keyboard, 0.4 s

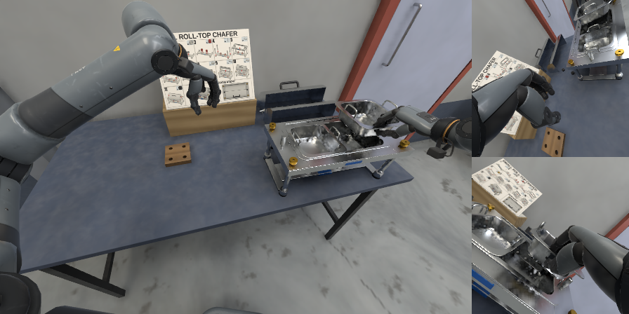R 458 362 474, -15 85 51, -30 -53 80, 0, tips 17 40 123, 24 55 124, 6 52 124, -13 51 120. L -87 275 473, -2 100 0, -61 -1 -80, 39, tips 17 -19 123, 26 -75 125, 6 -75 124, -13 -40 66. Base. Camera 604, 0 71 70, 100 0 0

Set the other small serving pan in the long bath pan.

R> a3 f8 s1
